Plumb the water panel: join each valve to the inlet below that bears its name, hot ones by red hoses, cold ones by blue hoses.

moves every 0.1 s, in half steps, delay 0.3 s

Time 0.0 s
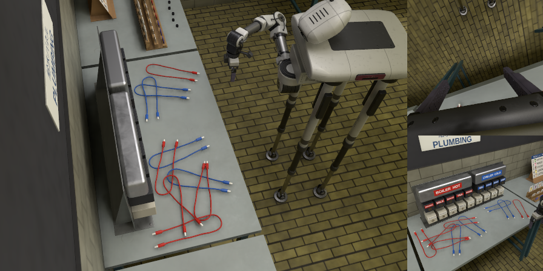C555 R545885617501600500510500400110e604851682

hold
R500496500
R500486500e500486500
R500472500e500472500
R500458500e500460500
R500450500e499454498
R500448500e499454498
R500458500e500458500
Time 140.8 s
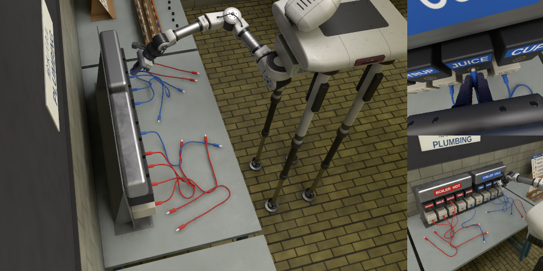C555 R419864591437576484475500597012e539814638

R470500491
R465500490
R461500490
R461500490
R496506499500500500500
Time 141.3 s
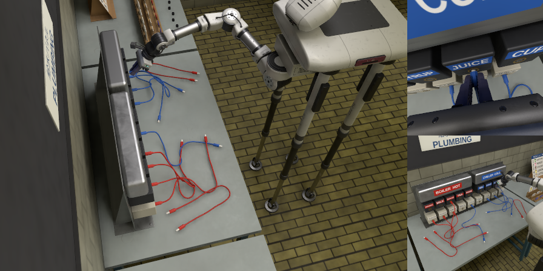C555 R418864591438577484474500597012e537814636

hold
hold
hold
hold
hold
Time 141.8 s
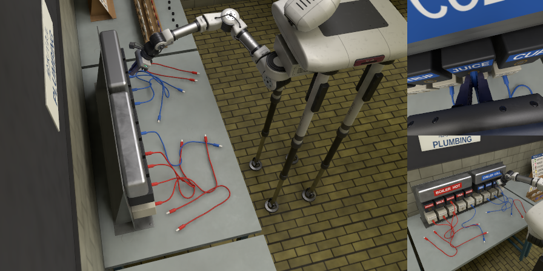C555 R418864590439577484474500597012e537814636

R497506499
R502506499
hold
hold
R500500500500500500500
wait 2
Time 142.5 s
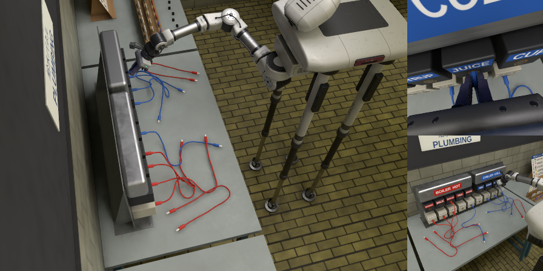C555 R418864590438577484474500597012e537814636

hold
R500500500500500500518
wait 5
R502500499
R518490503
R539476508
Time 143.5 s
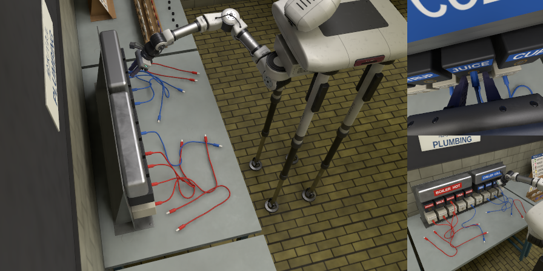C555 R418864591438577484474500597030e537814636

R557466507499490498500
R565466498499476498500
R559474487500466500500
R552486479500462500500
R549502469499460498500
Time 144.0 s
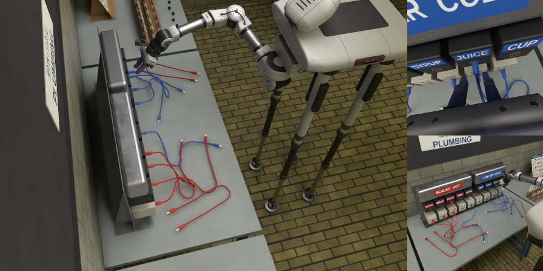C555 R428858591440577479467500594030e546811642

R545512464499460498500
R541524459500460500500
R538532456500460500500
R535538453500460500500
R534544451499460498500
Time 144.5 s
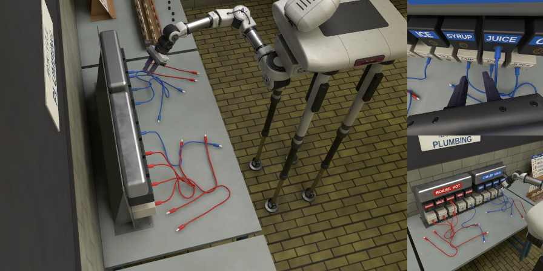C555 R442860582452577458434500575030e551819648

R531548452499462498500
R526550451500462500500
R521554455500462500500
R518556460500460500500
R514556466501460497500
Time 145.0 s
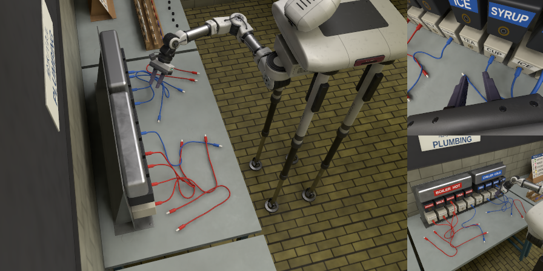C555 R449870571467577445414500551030e547832648

R510556472502462499500
R505560477500464500500
R503564482500466500500
R499566490500476500500
R499564496
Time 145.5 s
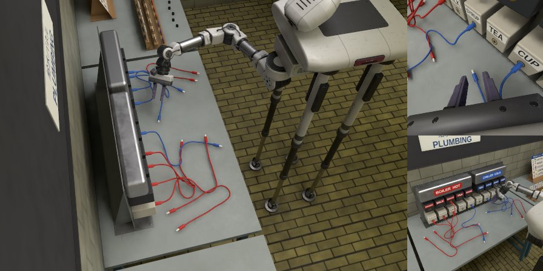C555 R452886562490577437401500516030e539845643

R500552500
R501540502
R501524502
hold
hold
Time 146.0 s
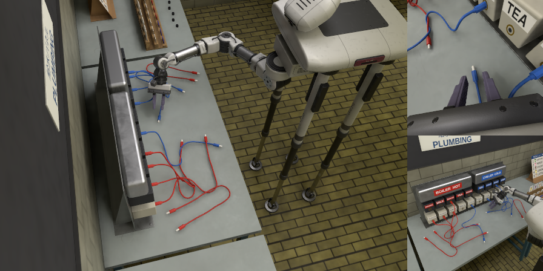C555 R452899561495577436400500508030e536853640

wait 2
R503516489499498498500
R505532477
R505542475499496498500
R504540482
R503534491
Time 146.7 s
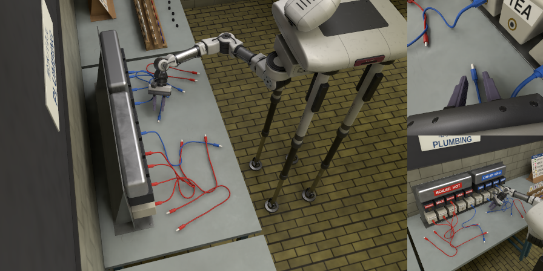C555 R453902560495577436400500507030e536856639

R501524497
R500514500
hold
R500504500
hold
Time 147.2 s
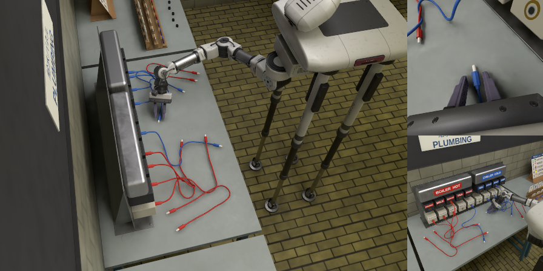C555 R453910557497576436400501506030e535859638

R500504500500500500470
hold
hold
hold
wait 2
R500500500
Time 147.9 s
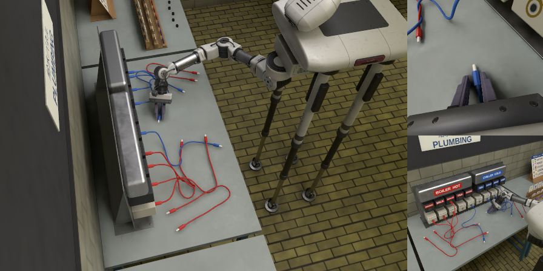C555 R454910557497576436400501506013e535859638

R503478503501502502500
R509450510501506502500
R526428523501516502500
R544422536500526500500
R558426548498530501500
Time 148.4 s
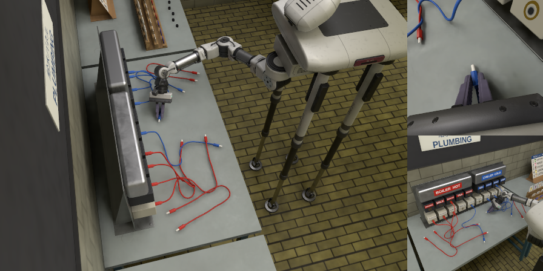C555 R455904558494577436400500509013e536857640

R565434557498528501500
R571440561497528499500
R572444565497526499500
R571446567498526501500
R569448570498528501500
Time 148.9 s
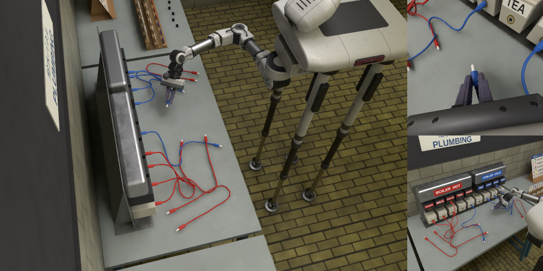C555 R471886572477576439406500535013e558846655

R562446572500530500500
R550446576499532498500
R523444575497536499500
R490448571498538501500
R450456565501536502500
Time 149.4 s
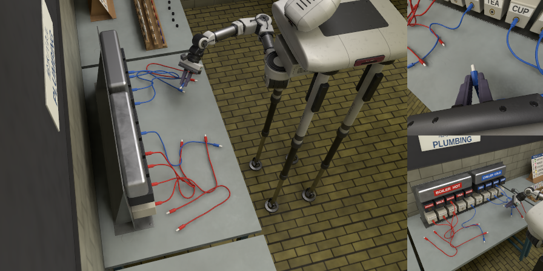C555 R486872591462576447419500559013e587837662

R419466560500536500500e468452494
R399478552498532501500e442460492
R393486546501528502500
R391492540501526502500
R389492534501526502500
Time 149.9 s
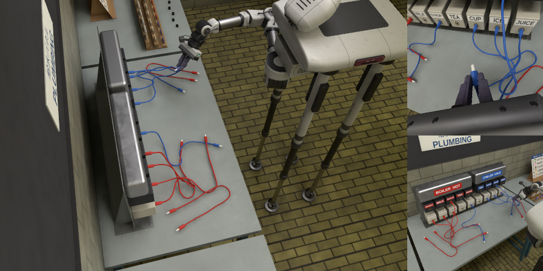C555 R472864605448575459439501579013e587827661

R386496531501526502500
R387498527501524502500
R393502521501524502500
R404502515501524502500
R416502507501520502500
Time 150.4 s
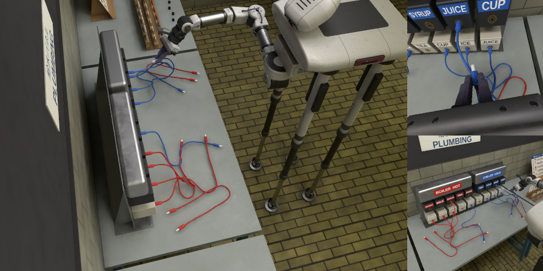C555 R443862614440575471458501591013e566822655

R430504500503516501500
R446506495503510501500
R462504494
R480502496
hold
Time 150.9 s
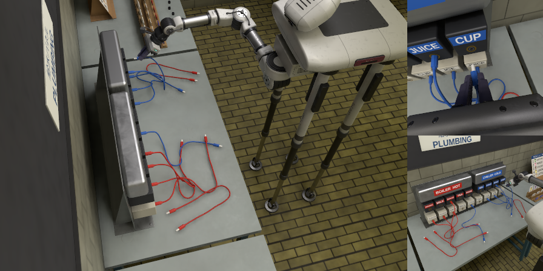C555 R423863615436574482473500596013e549820647

hold
R500502500500502500500
hold
R500500500500500500500
hold
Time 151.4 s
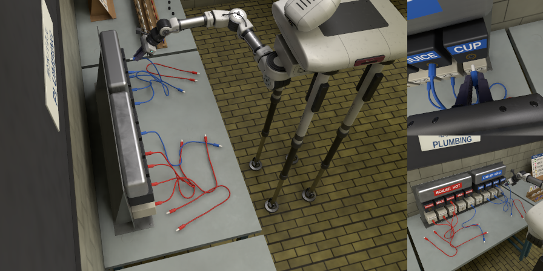C555 R421863615435574482474500596013e547821646

hold
R488500496
R478498490501502497500
R475500489
R481500494
R487502498
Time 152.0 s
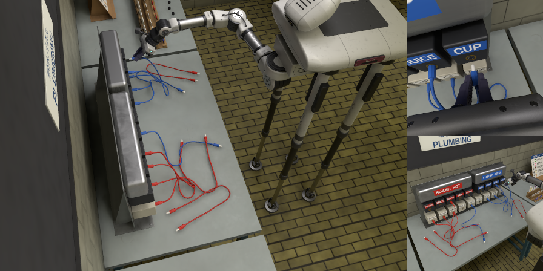C555 R418863614436575483474500597013e545821645

R489502497
R486502496
R484500495
R486500496
hold
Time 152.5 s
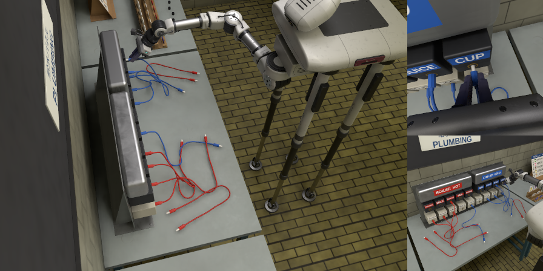C555 R415863613436575483475500597013e541822642

hold
hold
hold
hold
R491500497
R486500496
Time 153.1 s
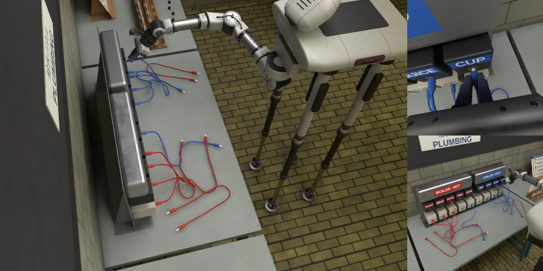C555 R414863613436575483474500597013e540822641

R481500494
R479502492
R474502492
R470502493
R468502492
R463502489
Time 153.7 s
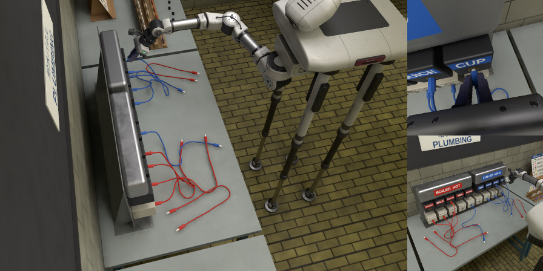C555 R413863612438577484474500597013e538822640

R463502489
R463502489
R458502488
R494508500500500500500
hold
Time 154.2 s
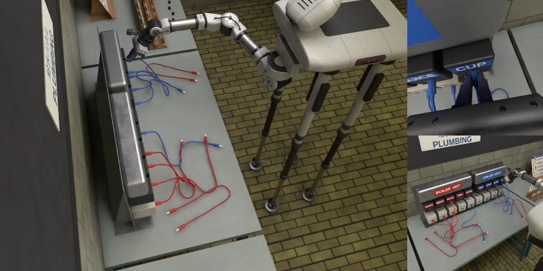C555 R412863612439578484474500597013e536822638

hold
hold
hold
hold
R497508499
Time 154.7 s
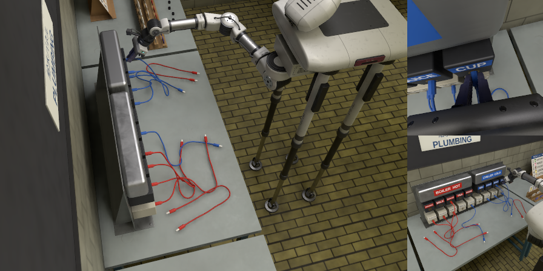C555 R412863612440578484474500597013e536822639

R500508500
hold
hold
R500500500500500500500
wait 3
R500500500500500500517
hold
